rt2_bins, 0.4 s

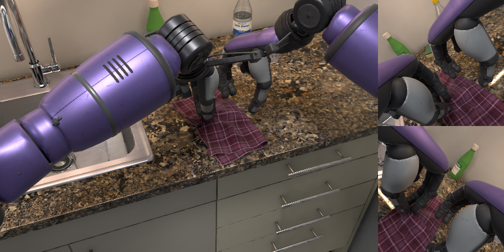R 901 -89 60, -5 10 -99, 90 43 0, 70, tips 26 34 218, 41 130 219, 11 130 219, -17 70 116, -37 69 104. L 869 19 60, -1 -11 -99, -99 11 0, 0, tips 28 -73 215, 41 -96 218, 11 -95 217, -18 -75 98, -39 -73 89. Camera 113 202 713, 73 -13 -67, -21 -98 -4

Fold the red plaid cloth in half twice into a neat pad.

0 122 127 124 128 131 128 149 128 128 128 128 128 128 128 128 128 128 128 128 128 128 128 121 127 115 128 131 128 255 128 128 128 128 128 128 128 128 128 128 128 128 128 128 128
